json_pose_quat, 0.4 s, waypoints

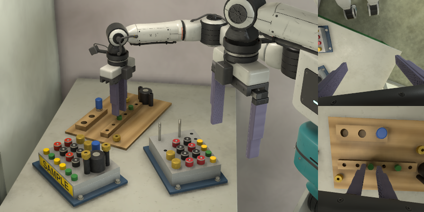R 443 -616 62, 0 0 -100, -83 -56 0, 28. L 437 57 344, 0 0 -100, 0 100 0, 128. Base. Camera 946 826 894, -36 -80 -47, -91 40 1
{"right": {"position": [0.443, -0.616, 0.062], "rotation": [0.001, -0.883, 0.469, 0.000], "gripper": 0.028}, "left": {"position": [0.437, 0.057, 0.344], "rotation": [0.001, 0.000, 1.000, 0.000], "gripper": 0.128}, "base": [0.000, 0.000, 0.000]}

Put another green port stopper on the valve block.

{"right": {"position": [0.444, -0.615, 0.040]}, "left": {"position": [0.437, 0.057, 0.343]}}
